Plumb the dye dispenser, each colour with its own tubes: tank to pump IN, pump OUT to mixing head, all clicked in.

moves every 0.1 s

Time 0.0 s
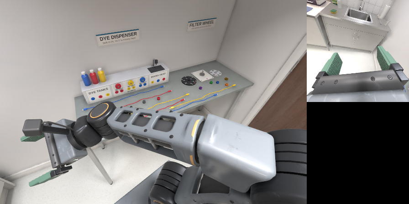C545 R425586282412531464454462580094e541548260

hold
B504500497
B514500488
B529499476
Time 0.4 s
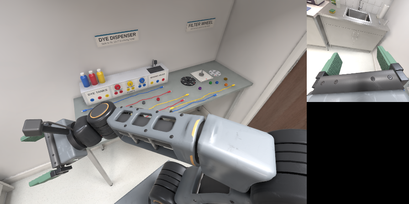C545 R425586282412531464454461580094e541548259

B542499464
B553498456
R500500502 B560497451
B564497447
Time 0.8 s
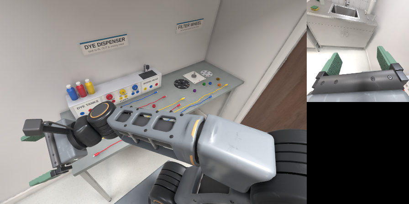C545 R425586283412531464454462580094e543548257

B562497451
B558498455
B549498461
B538499470
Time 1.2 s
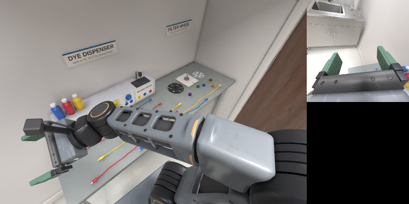C545 R425586282412531464454462580094e542548258

B524499480
R501499498
R501499497
hold
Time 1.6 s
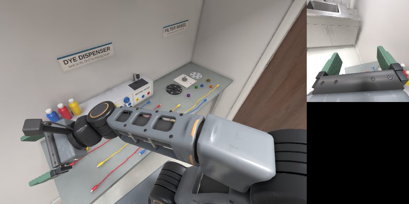C545 R425586282412531464454462580094e540548260

hold
hold
hold
hold
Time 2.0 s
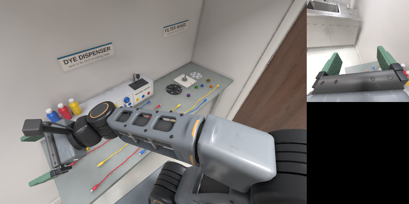C545 R425586282412531464454462580094e541548260

hold
R494512509498501497460
R487525518496502493460
R479536527494504490460
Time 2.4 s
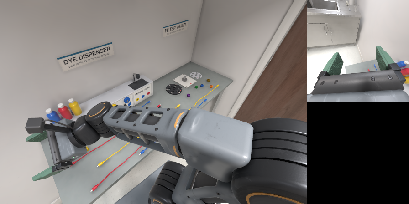C545 R423591286413534464453466582089e535546262

R477542531493504488460
R476546532493504488460
R475546533494503489460
R475546534494503491462
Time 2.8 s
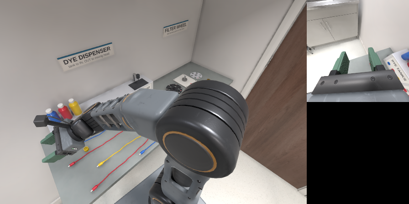C545 R412611300418546464453484587048e513541275

R475546535494503492500
R475545533495503493500
R475545533496503495500
R475545533497502496500
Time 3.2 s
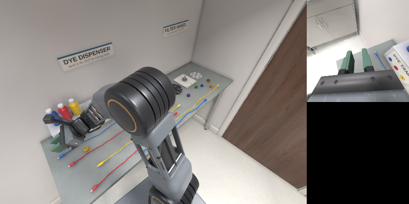C545 R401631314422550464455495589024e492545292

R475545534498502497500
R476546533498502498500
R476547532499502499500
R478550529499502499500
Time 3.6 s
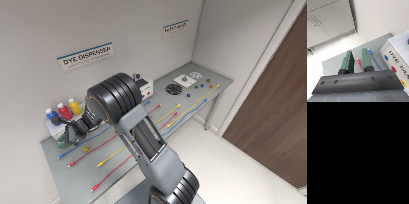C545 R392650327422552464457498590024e475558308

R480552526499501499500
R483552522
R485551520
R488543516500501500500
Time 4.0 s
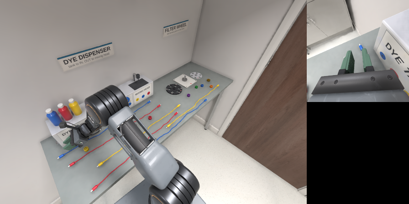C545 R385672336423552463457500590024e463576319

R491534512
R495518506
hold
hold
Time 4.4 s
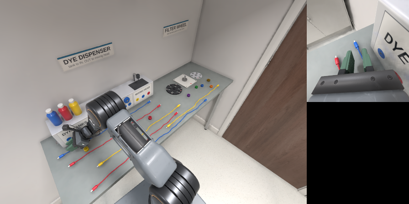C545 R383679338423552464458500591024e460585323

R500499500
R498500499500500500504
R490504494500497500500
R481508489500495500500
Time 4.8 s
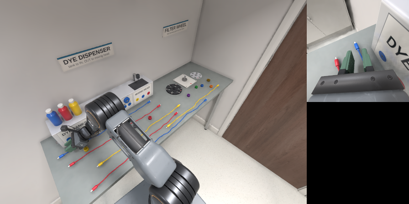C545 R380680337424552462455500589024e459586322

R476513486500494500500
R477515486500494500500
R484514490
R492512495
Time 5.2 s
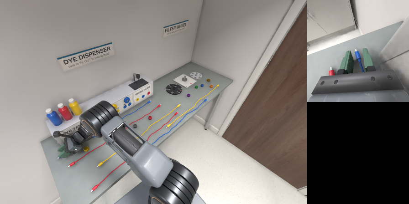C545 R373686332426552457450500586028e454594321

R498507498
hold
hold
R499500500500500500472
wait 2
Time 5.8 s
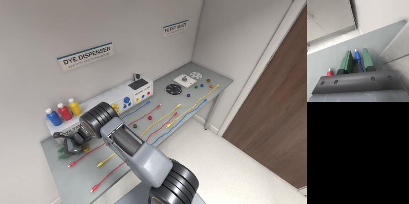C545 R372687332426552457450500586025e453595321

R500500500
hold
hold
hold
hold
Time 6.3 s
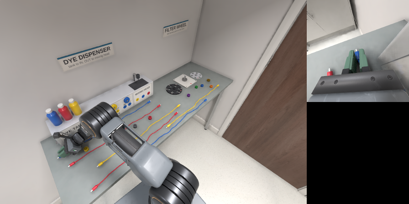C545 R372687332426552457450500586012e453595321

R504485498501502495500
R509467496502506490500
R513450495503511486500
R515443495504515485500
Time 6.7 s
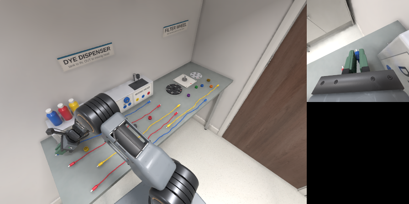C545 R376673330430564467460504592012e457581316

R515437495506518486500
R516435494508519490500
R517435494509521495500
R517435494509522499500
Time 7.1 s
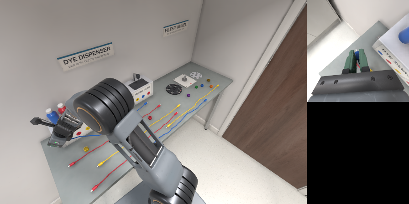C545 R383646328433574494488497599012e471557300

R519433493508522504500
R521436491507522508500
R529452486505521509500
R534474484503520507500
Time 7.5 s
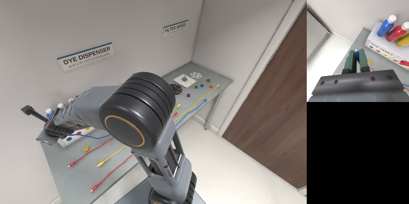C545 R393623323428566522519488597012e492544285

R529512490501519501500
R516546500499519496500
R501565511499520495500
R492565519500520497500
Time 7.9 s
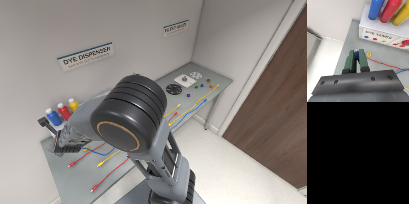C545 R399637324438568538541487590012e489545284

R486563525502520501500
R481560528503519505500
R478557529504517510500
R476553530504516514500
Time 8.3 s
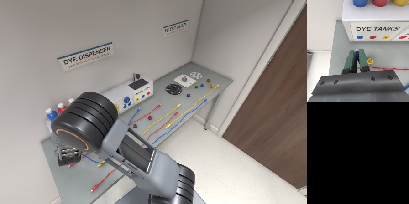C545 R390665336446561558567488574012e464560292

R479545526503512514500
R483535521502508512500
R490520513501504507500
R494507507
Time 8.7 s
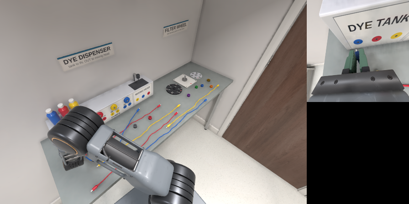C545 R384678343445552565575496566012e451576297

R497500503
hold
hold
hold
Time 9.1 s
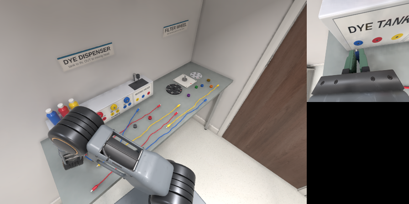C545 R384678344445552565575496566012e450577298

hold
hold
hold
hold
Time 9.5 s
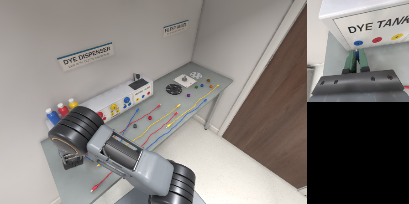C545 R384678344445552565575496566012e450577298

hold
hold
hold
hold
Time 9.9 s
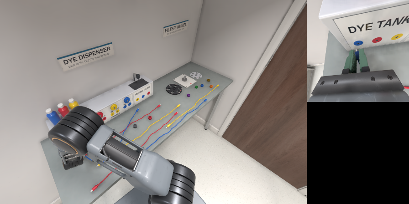C545 R384678344445552565575496566012e450577298

hold
hold
hold
hold
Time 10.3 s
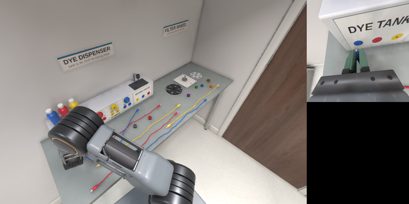C545 R384678344445552565575496566012e450577298

R500499501500501501500
R500499503500504501500
R499499505500507500500
R498499506501509500500
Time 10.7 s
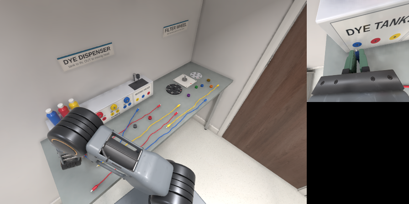C545 R383677345449552569579497561012e450577297

R498499506501509500500
R498500506500506500500
R497500505
R497500504
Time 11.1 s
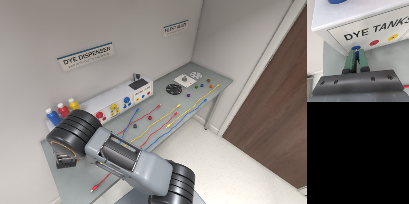C545 R382677347454551573583496555012e448579297

R498500503
R496499504501499501500
R495498506501497501500
R496498504501493501500
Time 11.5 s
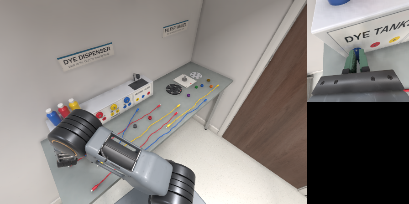C545 R381677349452551571582496558011e448580298

R496498504501489500500
R493499506501490501500
R490498509501493502500
R488498510502496502500
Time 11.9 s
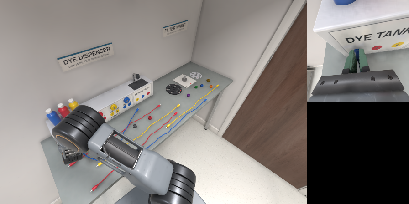C545 R380677349444551565575496566012e449579301

R487497511
R487497512503499503500
R487496513503500504500
R487496514
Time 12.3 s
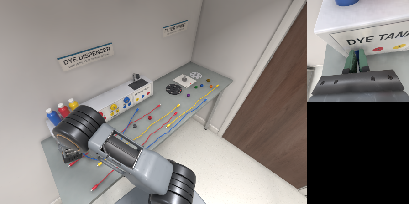C545 R379677350444551565574496567011e449580302

R488496512
R493497506502500502500
R499499501500500500500
R502500499
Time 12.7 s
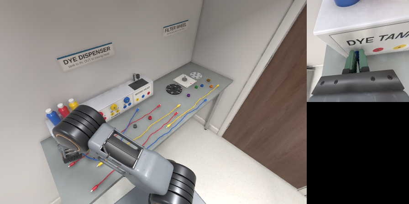C545 R380677349444552564574496568011e450579301

R503500498500500500500
R503500497
hold
hold
R501500499499500499513
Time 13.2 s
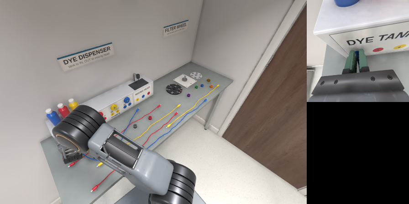C545 R380677349443551565574496567010e450579301

R500500500
hold
R500500500
hold
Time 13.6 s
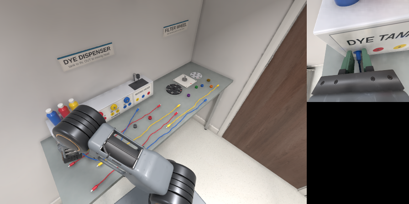C545 R380677350444552564574496567023e450579301

hold
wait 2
R512493492500501500500
R526487486499503500500
R543485491497510499500
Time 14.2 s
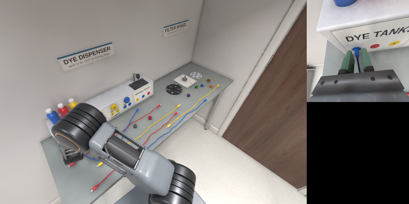C545 R385675347445552565575497566023e452575299

R554490503495517499518
R561494515495523499500
R563497523496527499500
R563499527496528499500
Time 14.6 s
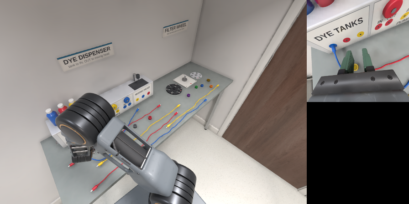C545 R408671351466557575591499542030e460566299

R562499527497529500500
R561499526497529500500
R560499525498529500500
R559500524498530501500
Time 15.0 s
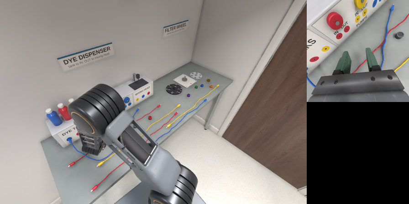C545 R433671362497561579600500503041e465563304

R557502523498530501500
R555507521498529501500
R552512520498528500500
R543516516498525500500
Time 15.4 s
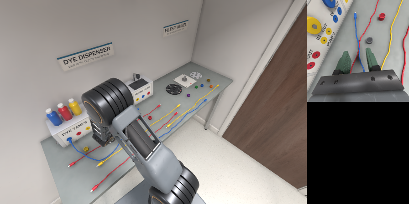C545 R453672369524563574595501468041e469564312

R533517512498521500500
R519511506498512500500
hold
R501500500500501500500
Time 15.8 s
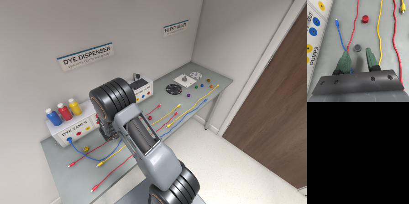C545 R465678374541565564584500446041e470568317

R499500500
hold
hold
hold
R508507514
